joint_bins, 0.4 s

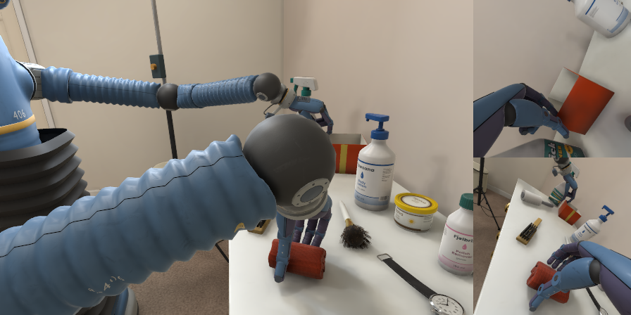R joints 46 59 -22 82 93 -79 -37, 757 -579 28, -5 12 -99, 70 72 5, 72, tips 15 -1 143, 23 85 142, 6 86 142, -10 84 137. L joints 84 7 -74 62 32 -52 28, 1030 -131 86, 43 12 -90, -79 52 -31, 13, tips 16 -20 145, 15 -61 142, 6 -36 80, -8 -31 70. Torso joints 273. Camera 623 -909 318, 15 93 -33, 98 -18 -5

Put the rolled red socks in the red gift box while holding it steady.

128 128 128 128 128 128 128 153 128 128 128 128 126 128 128 126 128 128 126 128 128 128 128 128 128 128 128 19 128 127 128 128 129 128 128 128 128 128 127 128 128
